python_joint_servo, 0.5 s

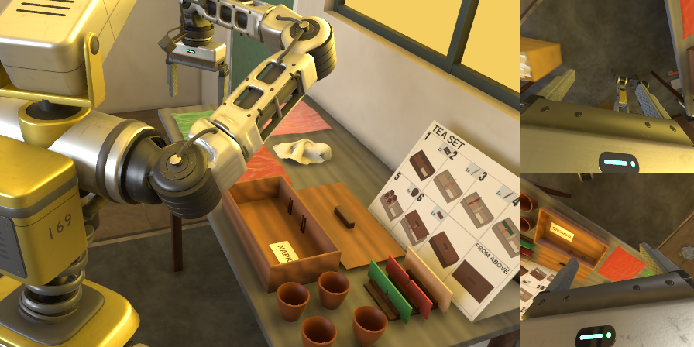R joints 120 20 -96 93 -62 93 -107, 402 -38 367, 0 0 -100, 0 100 0, 110. L joints -26 129 31 98 124 -85 26, 418 339 352, 0 0 -100, 0 -100 0, 110. Torso joints 436. Base. Camera -461 -532 803, 79 30 -53, 40 -91 7
right.servo_j([2.095, 0.352, -1.676, 1.631, -1.077, 1.622, -1.875])
right.gripper.move(0.110)
left.servo_j([-0.456, 2.249, 0.542, 1.709, 2.163, -1.476, 0.445])
left.gripper.move(0.110)
torso.move(0.436)
base.move(0.000, 0.000, 0.000)

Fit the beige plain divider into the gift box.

right.servo_j([2.096, 0.353, -1.676, 1.634, -1.076, 1.622, -1.873])
left.servo_j([-0.452, 2.247, 0.541, 1.712, 2.162, -1.477, 0.447])
base.move(0.139, 0.000, 0.002)
